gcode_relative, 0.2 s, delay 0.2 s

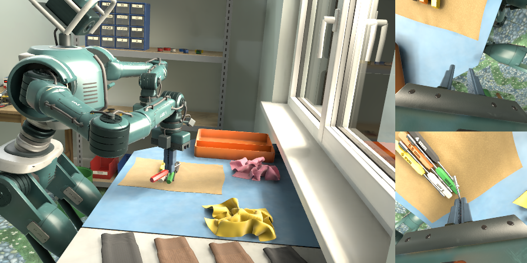R 398 -125 801, 0 2 -100, 91 -41 0, 4. L 273 168 808, 1 0 -100, -100 0 -1, 31. Base. Camera 541 -1229 1242, -6 96 -28, 100 7 6

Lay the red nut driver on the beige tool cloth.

T1 G91 G1 X-4.7 Y28.5 Z0.3 A0.1 B-0.1 C6.6 S0.0
